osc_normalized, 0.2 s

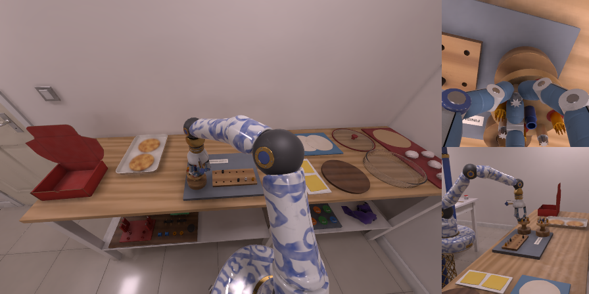R 456 328 130, 2 2 -100, 7 100 2, 6, tips 0 -10 145, 10 6 145, -9 5 145. Base. Camera 21 162 687, 74 11 -66, 15 -99 0

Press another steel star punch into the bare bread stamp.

[-0.001, 0.002, -0.019, -0.003, 0.000, 0.000, 1.00, 0.000, -0.094, 0.054, 0.109, 0.064, 0.081, -0.113, 0.064, 0.086, 0.000, 0.000, 0.000]
